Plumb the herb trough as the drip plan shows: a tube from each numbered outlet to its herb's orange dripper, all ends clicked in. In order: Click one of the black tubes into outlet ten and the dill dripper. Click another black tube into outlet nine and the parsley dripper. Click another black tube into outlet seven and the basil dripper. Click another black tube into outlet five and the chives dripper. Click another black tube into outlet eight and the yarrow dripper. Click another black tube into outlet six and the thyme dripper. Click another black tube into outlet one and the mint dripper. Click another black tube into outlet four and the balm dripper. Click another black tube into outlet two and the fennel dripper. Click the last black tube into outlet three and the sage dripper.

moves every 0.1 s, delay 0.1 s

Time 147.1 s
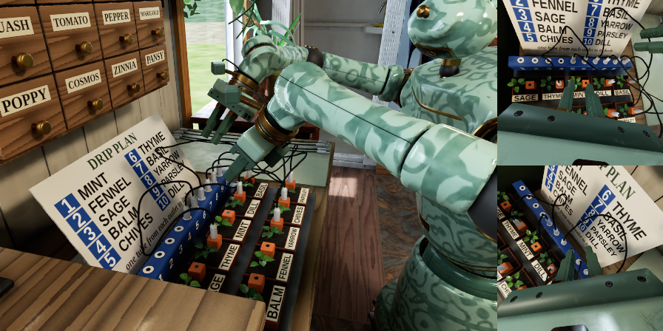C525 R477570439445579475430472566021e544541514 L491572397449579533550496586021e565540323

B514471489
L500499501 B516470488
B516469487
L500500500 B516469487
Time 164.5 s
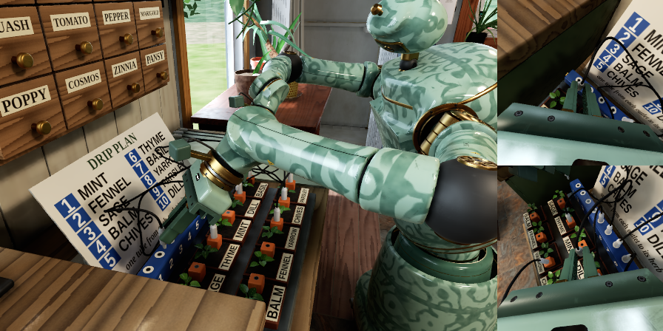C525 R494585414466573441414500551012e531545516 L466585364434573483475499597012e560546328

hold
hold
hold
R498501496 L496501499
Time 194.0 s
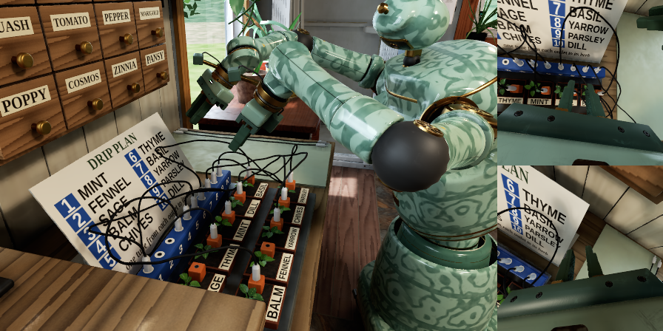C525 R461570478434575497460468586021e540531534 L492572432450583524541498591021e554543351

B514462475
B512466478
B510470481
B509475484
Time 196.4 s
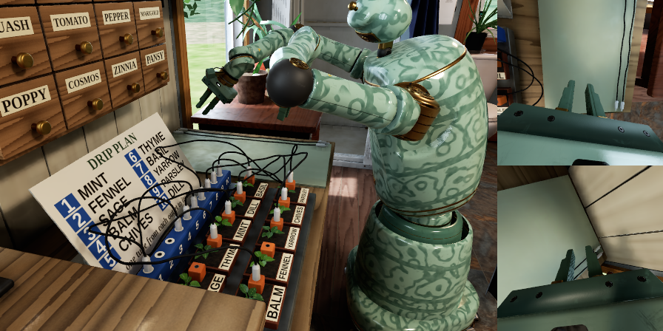C525 R461584536436576511432438538021e545531581 L528579499479597515545496589021e521534418

R492510518525475497500 L536508526494498483500
R491508519525475497500 L532508524494498483500
R490508517525475497500 L528508522494499483500
R489507517525475497500 L526508521494498484500
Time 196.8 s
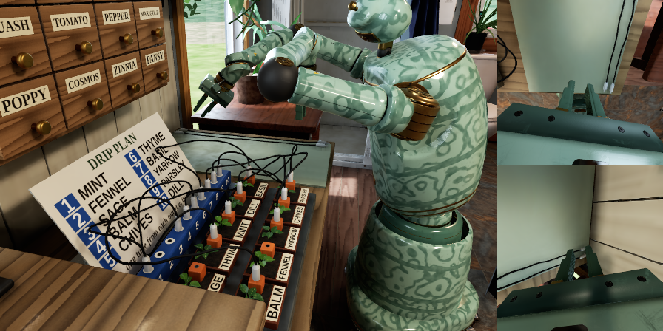C525 R457588544436576515423437488021e545531582 L543583509502600505540495591021e518537436

R488507517525475497500 L524509521493498484500
R487507517525475497500 L521509519493498483500
R485508516525475497500 L520509519494498483500
R484508516525475498500 L518510517494497483500
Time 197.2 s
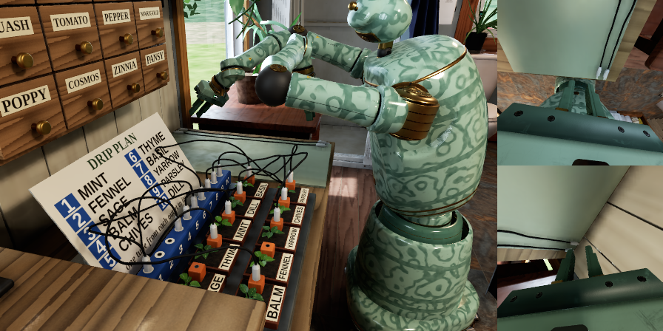C525 R451591551434573518434455440021e544532581 L552587518526597495536496593021e517543450

R484508516525475498500 L517512517493497482500
R482508517524475497500 L515514516493497481500
R480509518523477497500e495518500 L514516516492497480500
R478512518518483498500e494524499 L512520514492497480500
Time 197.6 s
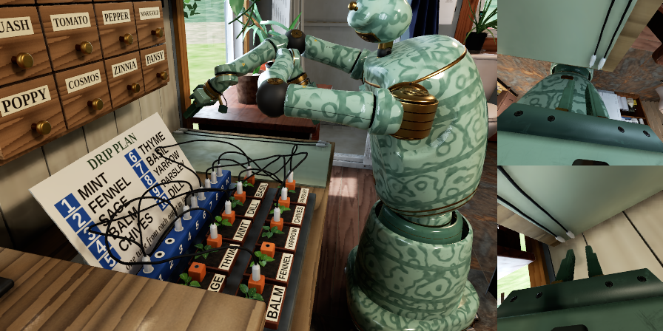C525 R444595558431570519460486409021e543535580 L559593525550585486531497595021e517553460

R478513517511489499500 L510523512493497481500
R482512511505494500500 L506522508495498486500
R489508506 L504517504497499493500
R496503502 L503510501
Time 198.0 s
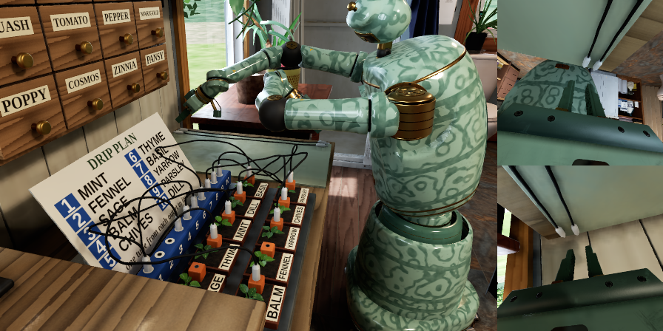C525 R435601564430569519474500403021e540545578 L563602529569569480528500596021e520565467

R498501500 L501504500500500499500
hold
hold
R501498500
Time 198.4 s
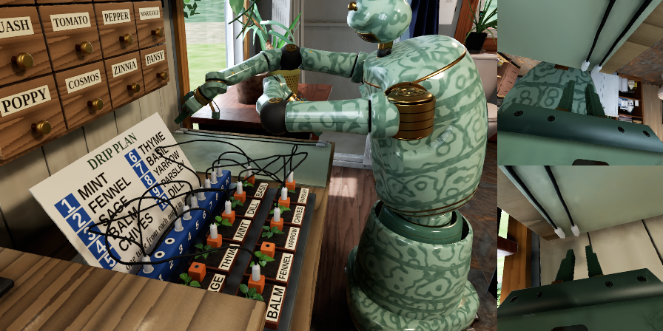C525 R434602565430568519474500404021e540547577 L563604529571568479528500596021e520567467

hold
hold
hold
R500503500 L498503500
R500507501 L495507501
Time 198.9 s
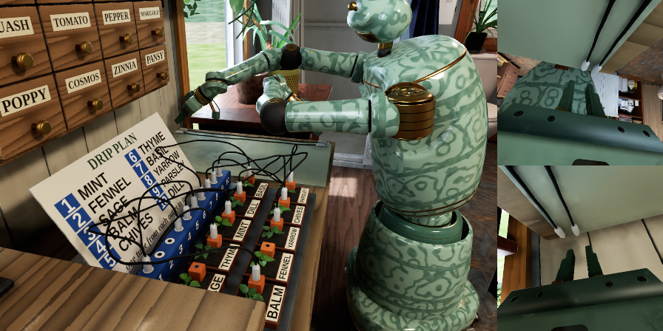C525 R434602565430568519474500404021e540547577 L563604529571568480528500596021e520567467

R500514501 L492513502500501500500
R500518501 L492517503
R500519500 L495518502
R500517500 L497517501
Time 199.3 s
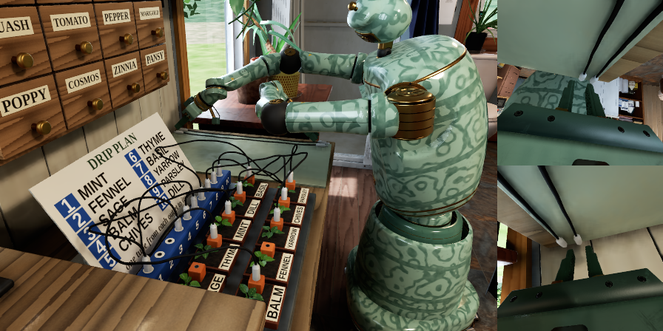C525 R434609565430568519474500404021e539552576 L560611530571568479529500596021e521569469

R501512500 L499513500
R501508500 L501509500
R501503500
L500500500
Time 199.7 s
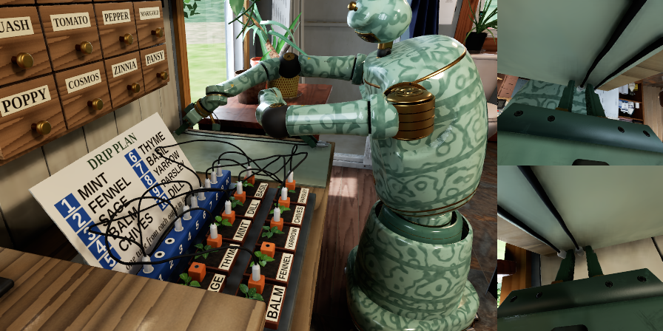C525 R434613565429568519474500403021e539554576 L560615530570568479529500596021e521571469

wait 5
L500500501
L500500501500501500500
hold
hold
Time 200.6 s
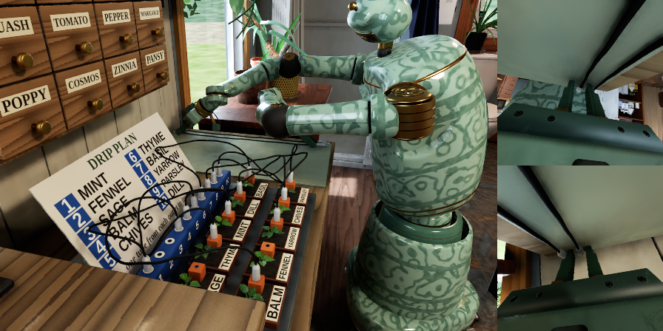C525 R434613565429568519474500403021e539554576 L559615531570568478529500596021e522571470

hold
L501499500500500500479
hold
hold
hold
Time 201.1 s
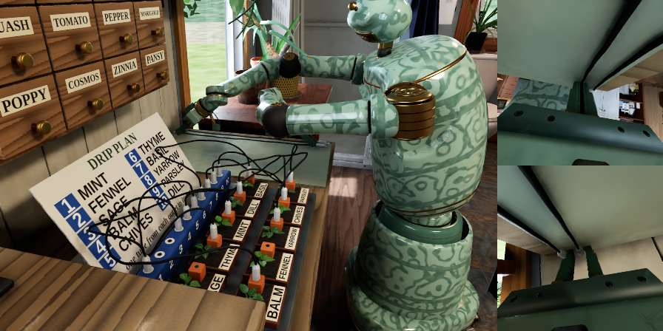C525 R434613565429568519474500403021e539554576 L559615531570568478530500596002e522571470

L500500499
L500499497500502500500
L500499497500503500500
L500499498500503501500
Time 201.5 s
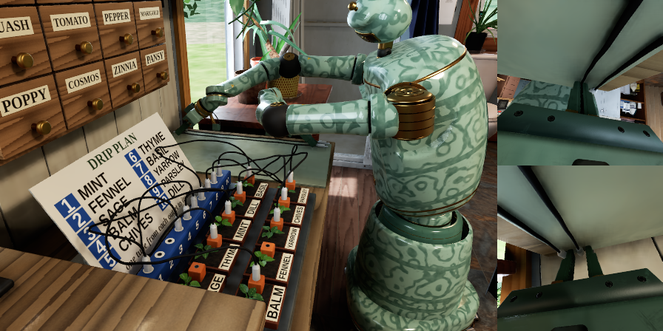C525 R434613565429568519474500403021e539554576 L559615530570568477531500595002e522570470

hold
hold
hold
L500500499500500500523
hold
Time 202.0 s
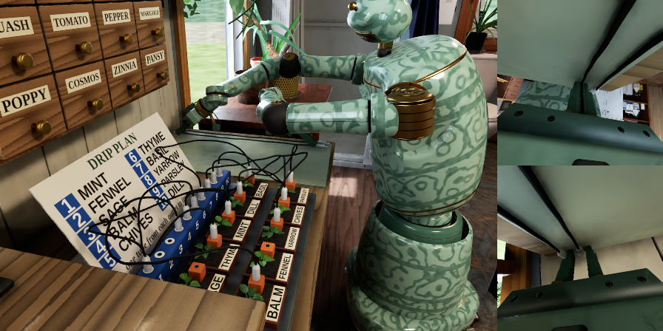C525 R434613565429568519474500403021e539554576 L559615530569568476533500594002e522569470

hold
L501499500
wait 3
L502500500
L503500500500499500500
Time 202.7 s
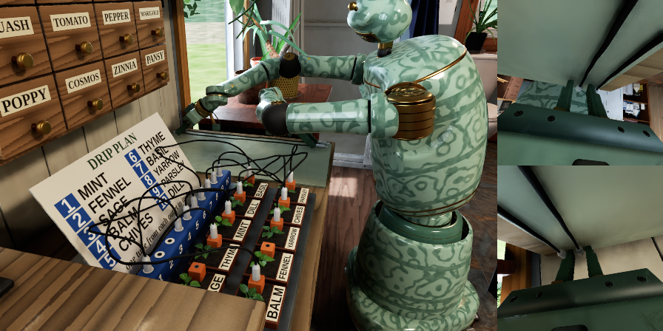C525 R434613565429568519474500403021e539554576 L559615529569568476533500594025e522570470

L506500499
L508500498
L508500497
L507500497
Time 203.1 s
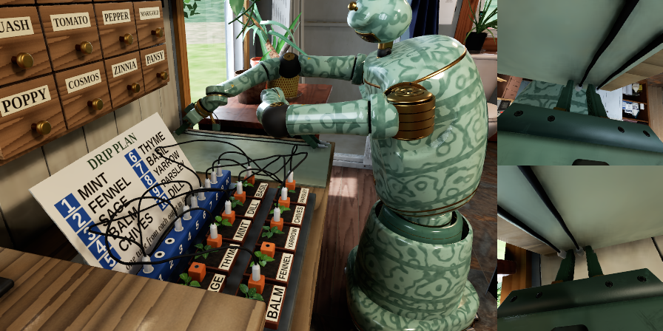C525 R434613565429568519474500403021e539554576 L562615529569568476532500595025e521571469

L506500498
L505501499
L504501499
hold
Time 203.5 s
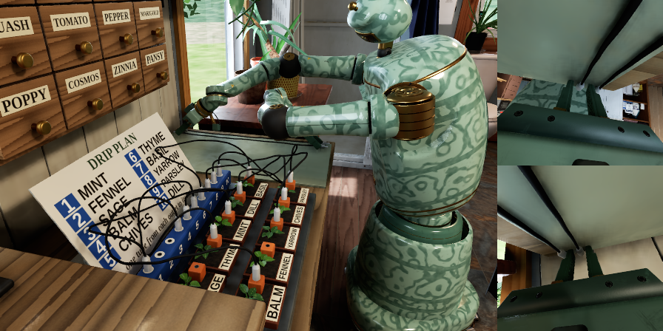C525 R434613565429568519474500403021e539554576 L564615528569568476532500595025e521572468

L500501500
hold
R500501500500500500479 L500501500501500500475
hold
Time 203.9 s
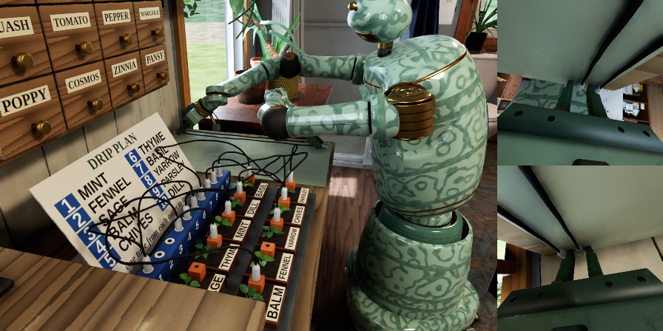C525 R434613565429568519474500404021e539554576 L564615528569568476532500595025e521572468

L500501500500500500500
hold
hold
hold
